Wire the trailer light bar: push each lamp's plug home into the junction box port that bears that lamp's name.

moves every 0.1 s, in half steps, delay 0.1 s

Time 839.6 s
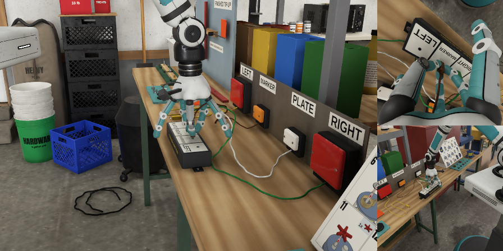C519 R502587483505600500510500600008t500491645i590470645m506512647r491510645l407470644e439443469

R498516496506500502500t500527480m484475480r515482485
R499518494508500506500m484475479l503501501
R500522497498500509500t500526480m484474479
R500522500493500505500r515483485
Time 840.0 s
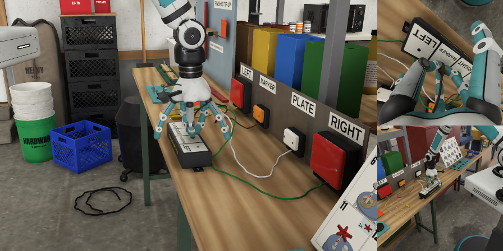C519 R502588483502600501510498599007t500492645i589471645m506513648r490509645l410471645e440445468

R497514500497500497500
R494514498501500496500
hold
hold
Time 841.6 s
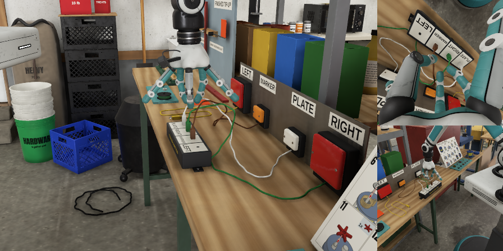C519 R500566495503600500504500600030t500477647i613463629m514519646r487519647l387463629e429433471

R481496620500484503500
R481498620500484503500
R481498620502482501500
R480498618502482501500
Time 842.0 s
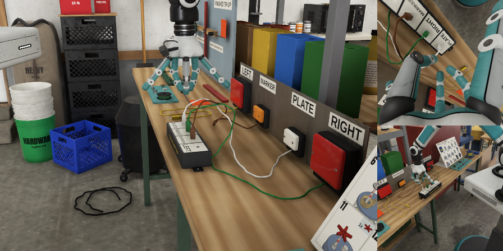C519 R496566521501600500491500600029t500477647i613463629m513519647r487518647l387463629e427437484

R480498618502482501500
R482502615502482501500
R484518604502486501500
R487534585500488500500
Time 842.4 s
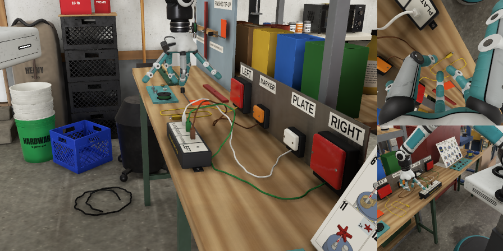C519 R492568547500600500479500598029t500477647i613463629m513519647r487518647l387463629e427445496

R490552556500492500500
R493562530503496500500
R495562512503498500500
R496558502
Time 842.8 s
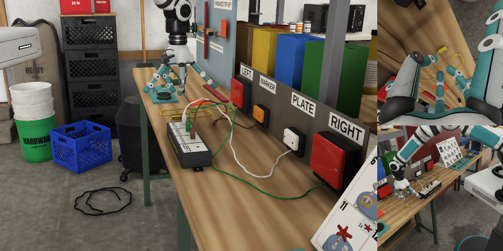C519 R491581556500600500475500597029t500477647i613463629m513519647r487518647l387463629e429455503

R498556499
R497550497
R497530497
hold
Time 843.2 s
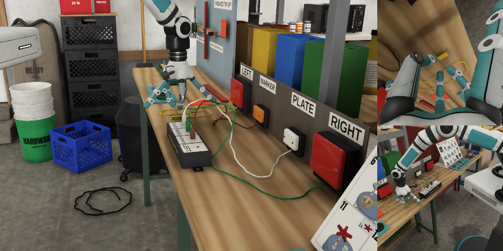C519 R491592556500600500474500597029t500477647i613463629m513519647r487518647l387463629e432462505

R498498499
hold
hold
R498516496500506500500
R498532496500510500500
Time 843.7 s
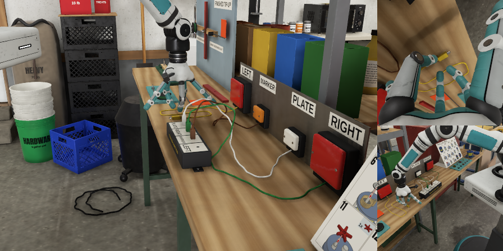C519 R491593556500600500476500597029t500477647i613463629m513519647r487518647l387463629e432463505

R497538497500508500500
R497532500
R497518497
R497504497
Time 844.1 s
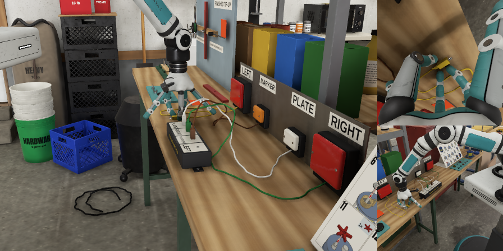C519 R491600556500600500480500598029t500478647i613463629m513518647r487518647l387463629e433468506

hold
hold
Rt500504500m498497500r502497500
Rt500505500m497495500r503496500
Rt500505500r503496500
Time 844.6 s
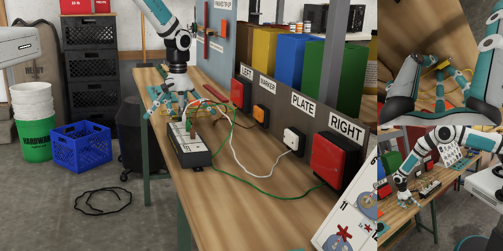C519 R491600556500600500480500598024t500481647i613463629m512517647r488517647l387463629e433468506

Rt500505500m497495500r503496500
Rt500505500m497495500r503496500
Rt500505500m497495500r503496500
Rt500505500m497495500r503495500
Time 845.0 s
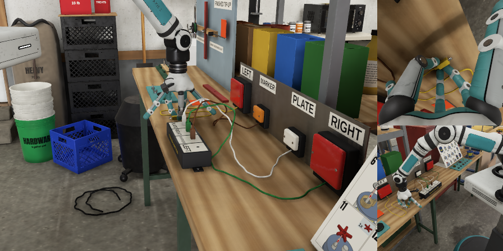C519 R491600556500600500480500598013t500486647i613463629m509512647r491512647l387463629e433468506

Rt500500499m500499499r503495499
Rt500505497m497496497r502497498
Rt500511494i497501502m494492495r505494495l503501503
Rt500516491i494502505m492489493r507491493l506502505
